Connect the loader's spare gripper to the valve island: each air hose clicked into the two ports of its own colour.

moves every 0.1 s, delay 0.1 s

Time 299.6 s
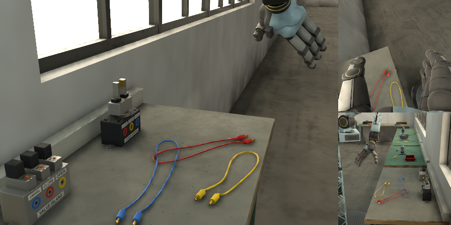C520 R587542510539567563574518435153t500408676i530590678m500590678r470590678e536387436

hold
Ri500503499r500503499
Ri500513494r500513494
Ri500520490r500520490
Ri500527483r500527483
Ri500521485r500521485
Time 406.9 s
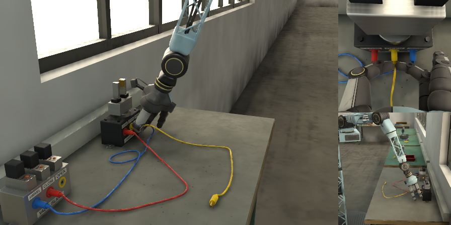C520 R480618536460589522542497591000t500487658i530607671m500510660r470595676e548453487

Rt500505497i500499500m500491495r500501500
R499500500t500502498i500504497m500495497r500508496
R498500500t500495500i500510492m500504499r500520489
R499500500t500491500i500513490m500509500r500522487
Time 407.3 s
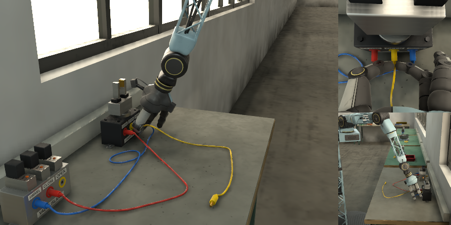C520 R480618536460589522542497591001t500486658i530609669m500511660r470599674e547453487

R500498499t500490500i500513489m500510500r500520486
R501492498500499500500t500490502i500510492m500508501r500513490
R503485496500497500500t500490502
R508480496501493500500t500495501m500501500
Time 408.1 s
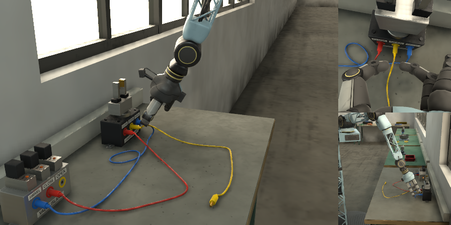C520 R487608533453587517525494597022t500476658i530625656m500521660r470625657e558445491

R542496486503486508500
R544499484502487508500
R542499482502487507500e538500512
R540500479501485506500e534501510
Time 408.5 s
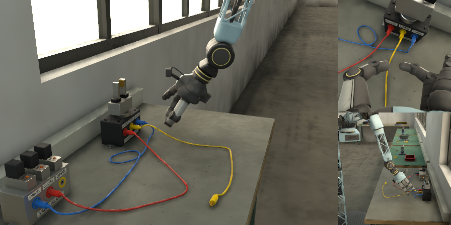C520 R504606527442581511507492599021t500477658i530625656m500521660r470625657e573441496

R538500477501484505500
R534501475500484504500
R531501473500484502500
R527501472500483500500
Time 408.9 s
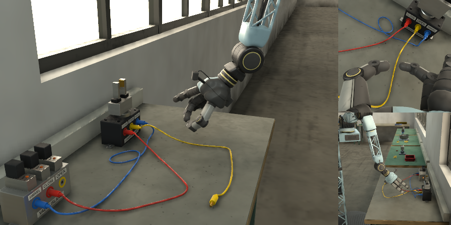C520 R519606517436577499485489598021t500477658i530625656m500521660r470625657e585441499

R523501470500483500500
R521501468500483499500
R519501467500483498500e492495497
R516502465500483497500e489495496
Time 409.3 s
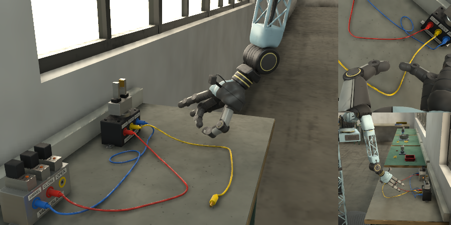C520 R529606502439577482459488591021t500477658i530625656m500521660r470625657e585439499

R513503463501483496500e485495495
R511503460502483496500e482494494
R508502459502484495500e480494493
R505503457502485495500
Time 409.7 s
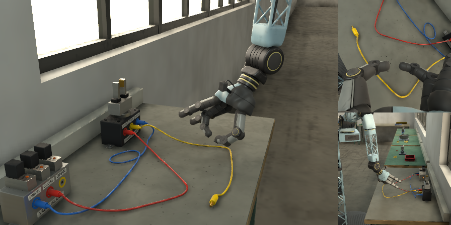C520 R534607485448580471439489578021t500477658i530625656m500521660r470625657e580436497

R502504456502485494500
R500505455503485494500e475496491
R498505456503485494500e476497491
R498505459503485495500e476499491
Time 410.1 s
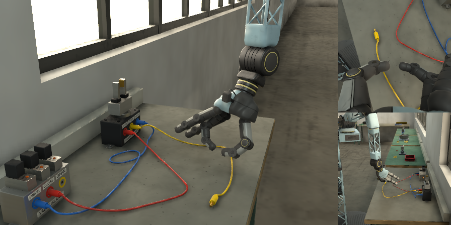C520 R535609469459585466425490565021t500477658i530625656m500521660r470625657e573435494

R497506462503484496500e471501489
R496507470503485497500
R496507479502486498500
R497507487501489499500
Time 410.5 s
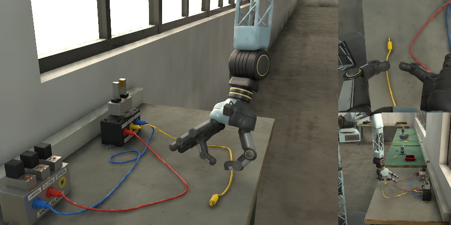C520 R534611455471588462412492547021t500477658i530625656m500521660r470625657e563435491

R497508491500493499500
hold
R500502498500499500500
hold
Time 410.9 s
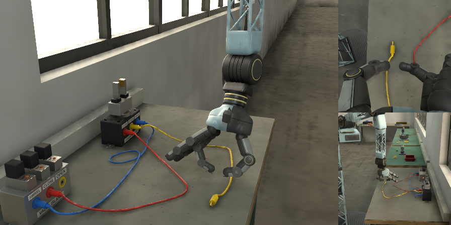C520 R533614452476588460408492539021t500477658i530625656m500521660r470625657e555437488

hold
R498507495
R497515490e508517509
R497521486
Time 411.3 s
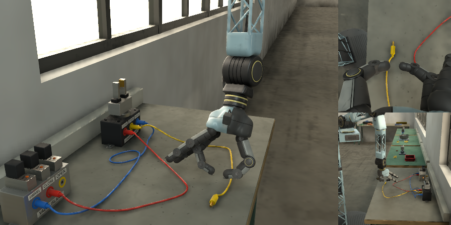C520 R533616450476588460408492539021t500477658i530625656m500521660r470625657e556439488

R497522486500501500500
R497520489
R499516496t500501500m500498500
R500510500t500504500m500495500
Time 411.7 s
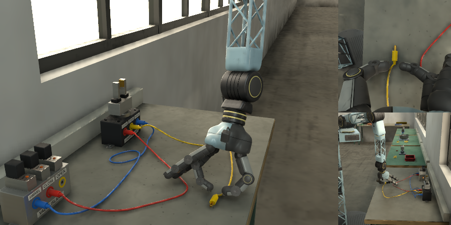C520 R531624446475588460408492539021t500477658i530625656m500521660r470625657e560449493

R500506500
Rt500504500m500495500
R500502500t500503500m500495500
Rt500503501m500495500
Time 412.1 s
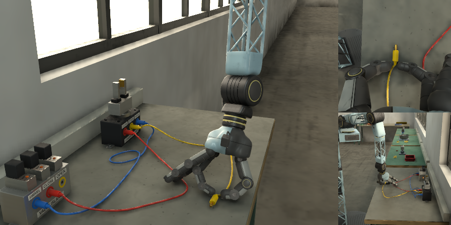C520 R531626446475588460408492540012t500481657i530625656m500515660r470625657e560452493

Rt500503501m500495500
Rt500503501m500495500
Rt500503501m500495500
Rt500504501m500501500
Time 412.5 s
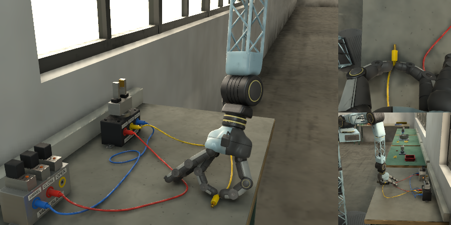C520 R532626446475588460408492540003t500484657i530625656m500510661r470625657e560452493

Rm500501499
Rt500504500
R499501500t500499500m500498499
R499498500t500501499i500497502m500494498r500499501
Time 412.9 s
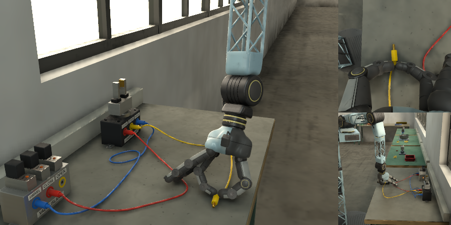C520 R532626446475588460408492540003t500487658i530625656m500512660r470625657e560452493

R499493500t500503498i500493506m500491496r500495505e502492500
R501484502i500493506m500492496r500492507e502483498
R502478503t500503498i500492506m500494497r500492507
R502478505i500492506m500495498r500492506
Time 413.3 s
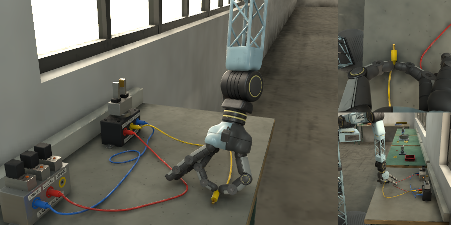C520 R532622446475588460408492539001t500486658i530619662m500510660r470619662e561449493

R501483504i500492506
R500491502i500492505r500496503
Ri500492505r500495503
R501500500
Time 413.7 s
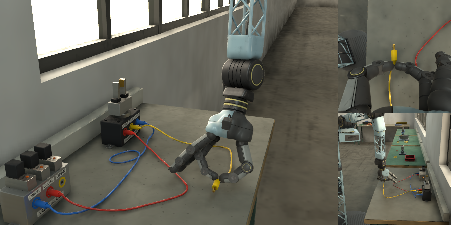C520 R532616448475588460408492540001t500486658i530607670m500510660r470611668e559441490

Ri500495503r500498501
R500499500r500497502
R499496500500503500500
R499494500499506500500
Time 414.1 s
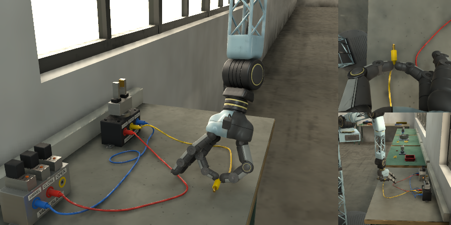C520 R532616448475588460409492540001t500486658i530603672m500510660r470607670e559441490

R497493499498510500500e526499511
R492492498497513501500e536504515
R486492497496515503500e538507516
R479492497494516504500e534510514
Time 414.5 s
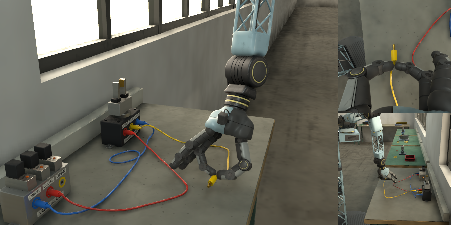C520 R529613447469587462416493554001t500486658i530603673m500510660r470606671e568440494

R473492496493516505500m500495497e530513512
R470492496493516506500i500499501r500499500e524514510
R469492495494516506500t500504498i500498501m500494497
R468494495495516506500i500496502m500493497r500497502
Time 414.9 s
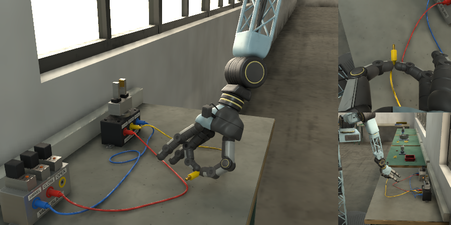C520 R518610446454581463431494572001t500485658i530602673m500510660r470605672e580445499

R468496495496517506500t500505497m500492496r500494503
R469497495497518505500t500506497i500496502m500491495
R471498496498518504500i500496502
R471499495499518504500t500507496m500490494r500496502
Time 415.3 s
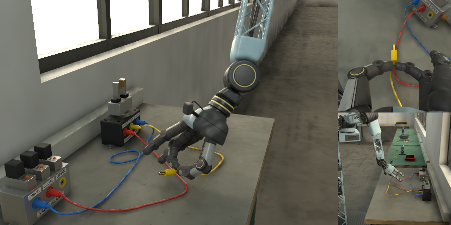C520 R504607444441575471451495587001t500485658i530598675m500510660r470599675e574448498

R470500495499518503500r500496502
R470501495500518502500i500498500
R470502494500518500500
R470502493501518499500
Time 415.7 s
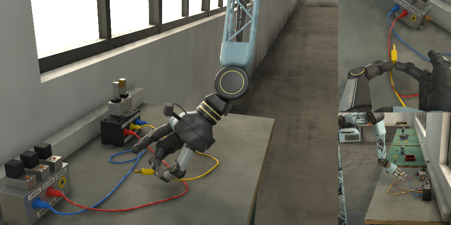C520 R492607443433573486475495597001t500486658i530594676m500510660r470595676e560450493

R468503493501518498500
R467504493501518496500
R467506493500517494500
R466506494500516492500
